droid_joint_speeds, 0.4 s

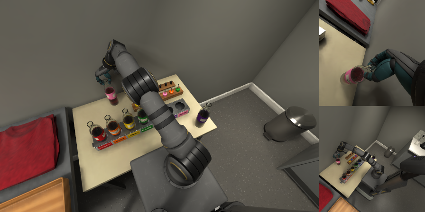R joints -20 50 -23 61 57 65 -86, 603 169 188, 0 0 -100, 34 94 0, 19, tips 13 22 104, 17 54 105, 3 53 106. Torso joints 532. Base. Camera 5 129 732, 51 -24 -83, -43 -90 0

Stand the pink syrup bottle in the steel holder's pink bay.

[0.02, -0.15, -0.04, -0.16, -0.12, 0.24, 0.21, 0.96, 0.001, 0.012, -0.005, 0.001, -0.011, -0.003, 0.000, -0.003, 0.001, 0.000, 0.000, 0.000, 0.000]
